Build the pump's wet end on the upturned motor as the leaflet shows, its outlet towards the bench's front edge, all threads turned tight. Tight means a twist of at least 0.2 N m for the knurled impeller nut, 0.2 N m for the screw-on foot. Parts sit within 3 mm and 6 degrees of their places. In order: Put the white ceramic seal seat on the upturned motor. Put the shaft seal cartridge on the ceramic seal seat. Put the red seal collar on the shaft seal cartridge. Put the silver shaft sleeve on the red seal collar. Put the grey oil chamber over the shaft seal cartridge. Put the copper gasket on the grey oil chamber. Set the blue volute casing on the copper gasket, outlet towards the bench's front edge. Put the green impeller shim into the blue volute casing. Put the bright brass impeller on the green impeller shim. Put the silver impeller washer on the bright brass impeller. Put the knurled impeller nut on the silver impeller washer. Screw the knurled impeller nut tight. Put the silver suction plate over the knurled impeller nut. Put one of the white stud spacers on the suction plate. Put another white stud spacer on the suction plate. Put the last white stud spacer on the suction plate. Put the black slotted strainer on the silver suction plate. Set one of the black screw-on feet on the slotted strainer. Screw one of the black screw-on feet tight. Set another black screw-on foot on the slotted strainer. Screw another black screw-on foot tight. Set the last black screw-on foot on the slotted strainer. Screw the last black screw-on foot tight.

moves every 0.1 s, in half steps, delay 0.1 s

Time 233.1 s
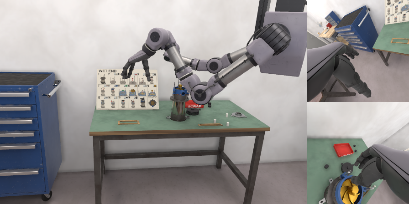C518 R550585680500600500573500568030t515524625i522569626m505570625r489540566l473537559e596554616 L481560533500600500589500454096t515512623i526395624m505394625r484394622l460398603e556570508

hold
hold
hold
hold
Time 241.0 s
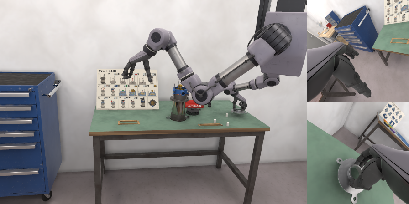C518 R673649696500600500600500508043t514514624i523571626m505572625r488542556l473539551e694573632 L482560533500600500589500455096t515512623i526395624m505394625r484394622l460398603e556570508

R446466493500458500500
R439460492500460500500
R433454493500460500500
R424450494500460500500
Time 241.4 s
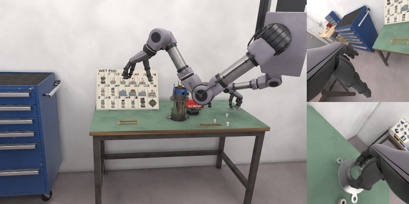C518 R662642694501600500593499536043t514514624i523571626m505572625r488543556l472540551e696573630 L482560533500600500589500455096t515512623i526395624m505394625r484394622l460398603e556570508

R420446491498460501500
R419442489498460501500
R419438489500460500500
R417436490500460500500
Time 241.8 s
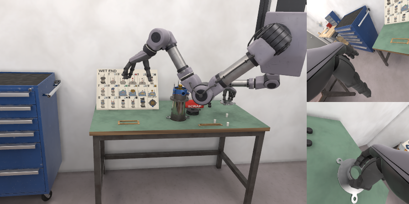C518 R646630692500600500579500562043t514514624i523571626m505572625r488543556l472540551e693576628 L482560533500600500589500455096t515512623i526395624m505394625r484394622l460398603e556570508

R416436489500460500500
R419434489500460500500
R423432488500460500500
R424432487500460500500
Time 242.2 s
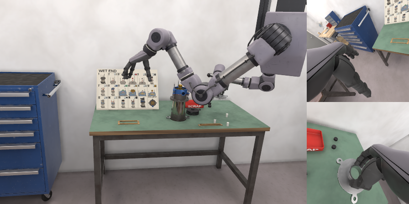C518 R629617690501600500558499581043t514514624i523571626m505572625r488543556l472540551e685580626 L482560533500600500589500455096t515512623i526395624m505394625r484394622l460398603e556570508

R424434487501460502500
R424434487499460503500
R426436486498460501500
R428438485500460500500
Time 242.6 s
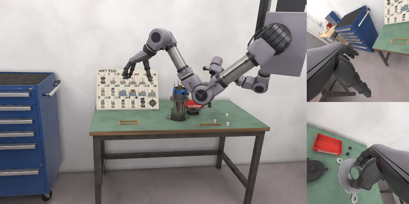C518 R613603687500600500533500595043t514514624i523571626m505572625r488543556l472540551e674583625 L482560533500600500589500455096t515512623i526395624m505394625r484394622l460398603e556570508

R429442482500460500500
R429446482500460500500
R429450482500460500500
R426452481500460500500
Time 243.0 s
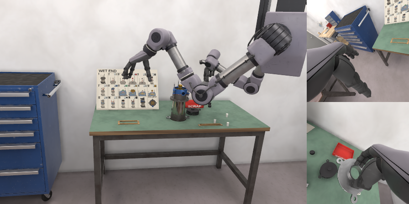C518 R597590683501600500501500600043t514514624i523571626m505572625r488543556l472540551e657585623 L482560533500600500589500455096t515512623i526395624m505394625r484394622l460398603e556570508

R428458480501460502500
R427464478501460502500
R426470477500460500500
R420476475498460501500
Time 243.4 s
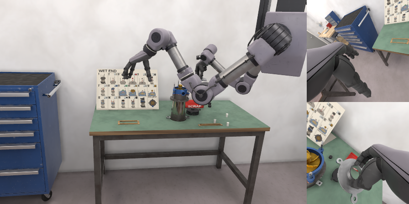C518 R584583679500600501476499597043t514514624i523571626m505572625r488543556l472540551e646585620 L482560533500600500589500455096t515512623i526395624m505394625r484394622l460398603e556570508

R418484474498460501500
R417490473500458500500
R416500471500460500500
R410508469501460502500
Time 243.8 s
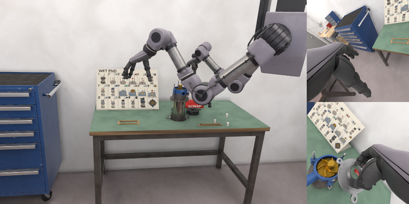C518 R565581672501600500446500584043t514514624i523571626m505572625r488543556l472540551e629582614 L482560533500600500589500455096t515512623i526395624m505394625r484394622l460398603e556570508

R421514472499464503500
R443514479501470502500
R466510489500480500500
R485504494500490500500
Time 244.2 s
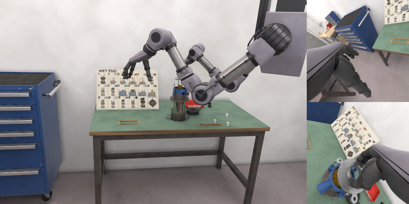C518 R552583668500600501430500571043t514514624i523571626m505572625r488543556l472540551e623580610 L482560533500600500589500455096t515512623i526395624m505394625r484394622l460398603e556570508

hold
hold
hold
R496512502
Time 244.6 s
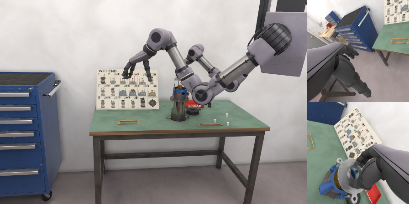C518 R551583668500600500428500569043t514514624i523571626m505572625r488543556l472540551e622580610 L482560533500600500589500455096t515512623i526395624m505394625r484394622l460398603e556570508

R492522502500502500500
R494526501
R498522501
R501524502
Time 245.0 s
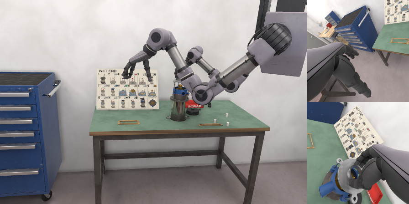C518 R550588668500600500429500570043t514514624i523571626m505572625r488543556l472540551e623581609 L482560533500600500589500455096t515512623i526395624m505394625r484394622l460398603e556570508

R501530502
R500540500
R500544500
R502538499
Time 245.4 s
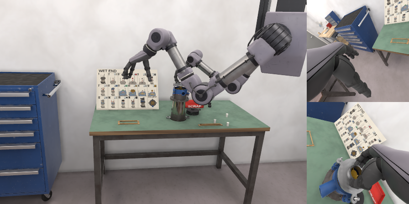C518 R550594668500600500429500570043t514514624i523571626m505572625r488543556l472540551e625582608 L482560533500600500589500455096t515512623i526395624m505394625r484394622l460398603e556570508

R502530499
R500514500
hold
hold
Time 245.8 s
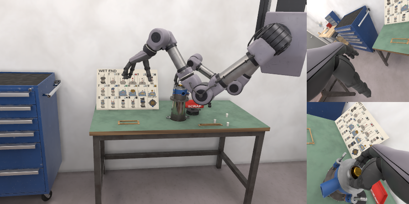C518 R550600668500600501429500570043t514514624i523572625m505572625r488543556l472540551e627584607 L482560533500600500589500455096t515512623i526395624m505394625r484394622l460398603e556570508

R500502500t502515498i499493498m500493498
Rt499500500i500499500m500499500
Rt500499500i500501500m500501500
hold
Rt501500500i500501500m500501500
Ri500502500m500501500
Rt500496500i501506500m500505500
Rt500493500i501513500m500510500r500498504l500499504
Ri501514500r500497506l500499505
Rt501498500i501512499r500498508l500499505
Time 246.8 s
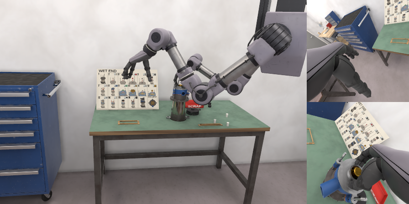C518 R550600668500600501429500570055t514509625i523578625m505579625r488542557l472540551e627584606 L482560533500600500589500455096t515512623i526395624m505394625r484394622l460398603e556570508

Rt501502500i501507499l500499505
Rt500504500i500501500r500500504
Ri500496501l500499503
Rt500507500i499494501m500497500
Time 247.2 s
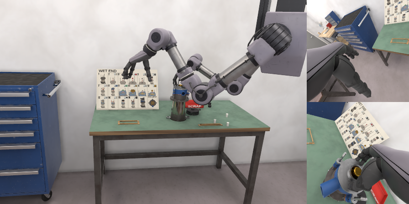C518 R550600668500600501429500570064t515507624i524589625m505583625r489540565l473538558e627584606 L482560533500600500589500455096t515512623i526395624m505394625r484394622l460398603e556570508

Rt501515499i499491500m500493499r500500498l500500498
Rt501522497i499489499m500490498r500500497
R500494500t501515498m500492499
R498480501t501511499i500494500m500494500r500500497l500500498
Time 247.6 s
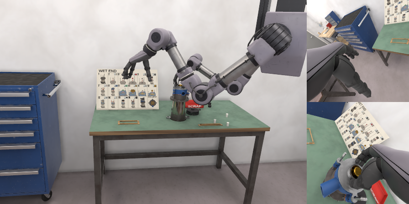C518 R551600668500600500429500570048t515515624i523580625m505577624r489540564l473538557e627584607 L482560533500600500589500455096t515512623i526395624m505394625r484394622l460398603e556570508

R497460504t500506499i500498500m500495500r500500497l500500498
R497442504t500504500i500499500m500496500l500500498
R497436504t500502500i500501500m500497500r500500497l500500498
R498444501t500502500i500502500m500498500r500501498l500501498
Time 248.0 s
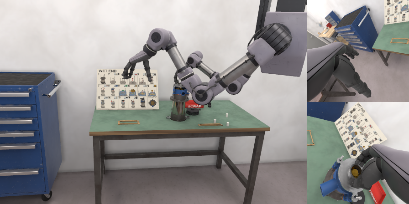C518 R551593668500600500429500570045t515516624i523576625m505576625r489540560l473538555e625582608 L482560533500600500589500455096t515512623i526395624m505394625r484394622l460398603e556570508

R498458501t500501500m500499499r500501500l500501500
R500480500t500499500m500504500r500500507l500499505
Rt500495500i500504500m500507500r500499506
Rt500493500i501506500m500508500r500499506l500499505
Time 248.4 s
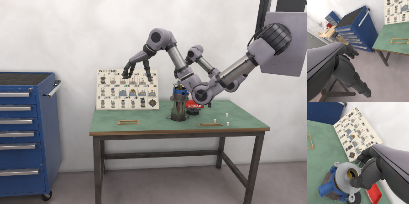C518 R550585668500600501429500570045t515517624i523578625m505575625r489541561l473538555e622580610 L482560533500600500589500455096t515512623i526395624m505394625r484394622l460398603e556570508

Rm500506500r500500502l500500502
hold
Rt500499500i500500501m500501500
Rt500496500i500503500m500503500
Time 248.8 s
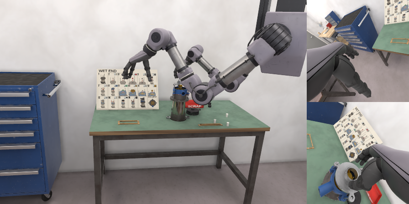C518 R551585668500600500429500570059t515510624i524584626m505584625r489540566l473537560e622580610 L482560533500600500589500455096t515512623i526395624m505394625r484394622l460398603e556570508

Ri500503500m500504500
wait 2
Ri500501500
R500500500497500499500
R498506501493500492500
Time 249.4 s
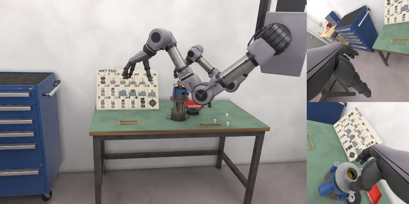C518 R551585668500600500429500570066t515507624i524587625m505588625r489540566l473537560e622580610 L482560533500600500589500455096t515512623i526395624m505394625r484394622l460398603e556570508

R496510505489500488500
R493514504486498483500
R496514505487498484500
R498516501492500489500
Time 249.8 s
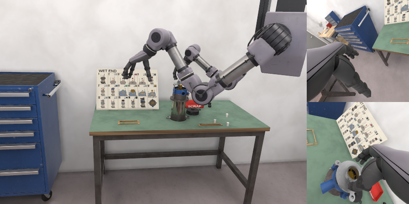C518 R550587668510599493429512569066t515507624i524587625m505588625r489540566l473537560e619577612 L482560533500600500589500455096t515512623i526395624m505394625r484394622l460398603e556570508

R502516499496500493500
R502516499498500496500
R502516499
hold
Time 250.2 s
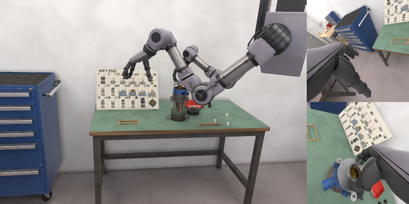C518 R550590668514598489429518569066t515507624i524587625m505588625r489540566l473537560e617576613 L482560533500600500589500455096t515512623i526395624m505394625r484394622l460398603e556570508

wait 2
Rt500501500i500499500
Rt500504500i500496500m500496500
Rt500505500i499495500m500495500
Rt500505500i500495500
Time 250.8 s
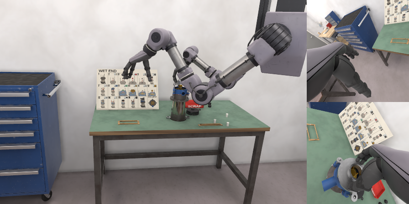C518 R550591668514598489429517569062t515509624i524585625m505586625r489540566l473537560e618576613 L482560533500600500589500455096t515512623i526395624m505394625r484394622l460398603e556570508

Rt500505500i500495500m500495500
Rt500504500i500495500m500495500
Rt500504500i500495500m500495500
Rt500504500i500495500m500495500
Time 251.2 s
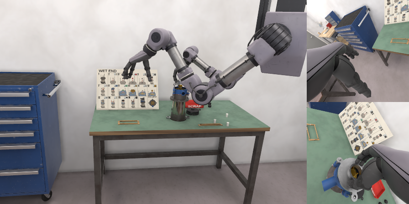C518 R550591668514598489429517569050t515514624i523579625m505579625r489540566l473537560e618576613 L482560533500600500589500455096t515512623i526395624m505394625r484394622l460398603e556570508

Rt500504500i500495500m500495500
Rt500499500i500499500m500496500
Rt500505500i500498500m500498500
Rt501516498i499493499m500494499r500500497l500500498
Rt502526495i499488498m500490497
Rt502526494i499487498m500489497r500500497l500500497
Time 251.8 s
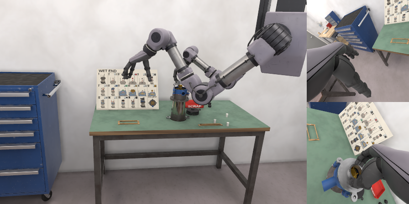C518 R550591668514598489429517569045t515516625i523576625m505576625r489540565l473537559e618576613 L482560533500600500589500455096t515512623i526395624m505394625r484394622l460398603e556570508

Rt502527493i499485497m500486496r500500497
Rl500500498
Rr500500497l500500498
Rr500500497l500500498
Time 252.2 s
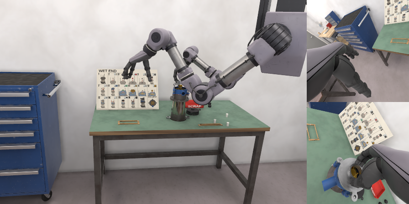C518 R551591668514598489429517569043t515518624i523575625m505575625r489540561l473537556e618576613 L482560533500600500589500455096t515512623i526395624m505394625r484394622l460398603e556570508

R500502500501500502500
R502502499506500506500r500501497l500501498
R504502498508500510500
R504504495508500510500
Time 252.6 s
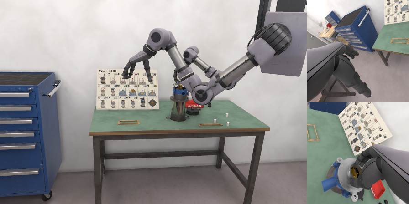C518 R551591668512599491429515569043t515517624i523575625m505575625r488540558l473538554e619577612 L482560533500600500589500455096t515512623i526395624m505394625r484394622l460398603e556570508

R504502498508500510500r500501499l500501498
R503502496508500510500
R503502496508500510500
R503502496509500509500
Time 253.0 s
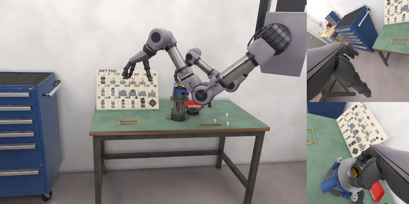C518 R551592668505600496429506570042t514518624i523575625m505575625r488542556l473539552e623580610 L482560533500600500589500455096t515512623i526395624m505394625r484394622l460398603e556570508

R504502498507500508500r500501500l500501499
hold
hold
R500502500
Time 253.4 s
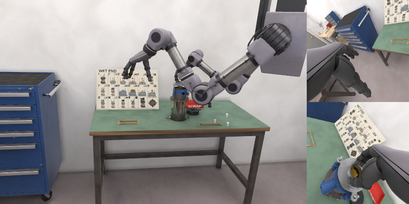C518 R551592667500600500428500570042t514518624i523575625m505575625r488543556l472540551e626583608 L482560533500600500589500455096t515512623i526395624m505394625r484394622l460398603e556570508

R500516500
R500532500
R500534500502500499500
R500528500
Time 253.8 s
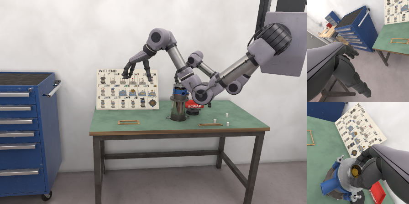C518 R551597667500600500428500570042t514518624i523575625m505575625r488543556l472540551e627584607 L482560533500600500589500455096t515512623i526395624m505394625r484394622l460398603e556570508

R500514500
hold
hold
R500500500t503520496i499489498m500490497
Rt501507499i500496499m500497499
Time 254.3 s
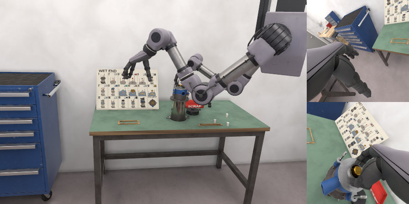C518 R551599667500600501428499570044t515517624i523575625m505576625r488543556l472540551e628584606 L482560533500600500589500455096t515512623i526395624m505394625r484394622l460398603e556570508

Rt500499500i500501500m500501500
hold
Ri500501500m500501500
Rt500499500i500501500m500501500
Rt500498500i500503500m500503500
Rt500494500i501506500m500507500r500499503l500499503
Rt500492500i501508500m500509500r500498506l500499504
Rt500494500m500506500r500497507l500499504
Rr500499506l500499505
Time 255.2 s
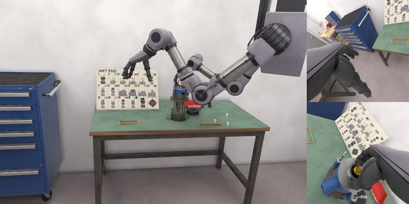C518 R551599667500600501428500570060t514509624i524584625m505585625r488541560l473539554e628584606 L482560533500600500589500455096t515512623i526395624m505394625r484394622l460398603e556570508

Rl500499504
Rr500500502l500499504
Rr500500502
hold
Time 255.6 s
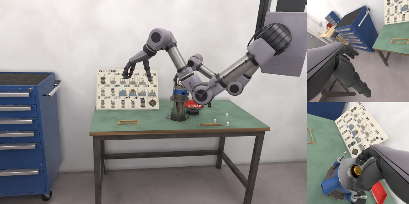C518 R551599667500600501428500570064t514507624i524585625m505586625r489540566l473538559e628584606 L482560533500600500589500455096t515512623i526395624m505394625r484394622l460398603e556570508

hold
R500486500t501501500
R500472500
R501454502
R501444502498500501500
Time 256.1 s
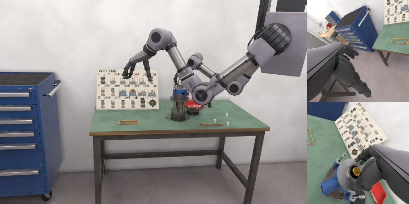C518 R551597667500600501429499570063t515508624i524585625m505586625r489540566l473538559e627584606 L482560533500600500589500455096t515512623i526395624m505394625r484394622l460398603e556570508

R500442500
R500454500
R499474498
R500490500
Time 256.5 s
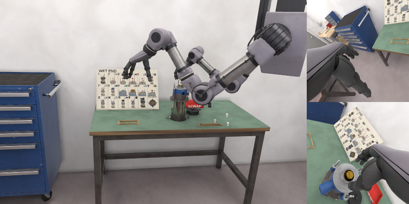C518 R551586667500600501429499570063t515508624i524585625m505586625r489540566l473538559e623581609 L482560533500600500589500455096t515512623i526395624m505394625r484394622l460398603e556570508

hold
hold
R532496505500510500500t500502500i500498500m500498500
R568492511500520500500t500505500i500495500m500495500
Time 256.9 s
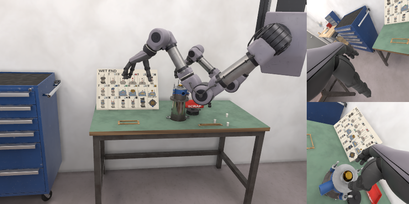C518 R551585667500600500429500570063t515508624i524585625m505586625r489540566l473538559e623580609 L482560533500600500589500455096t515512623i526395624m505394625r484394622l460398603e556570508

R597498515500528500500t500509500i499492500m500491500
R606510515500532500500t500511500i499490500m500490500
R606526515499534498500t500511500i499489500m500489500
R606538515499534498500t500510500i499490500m500490500
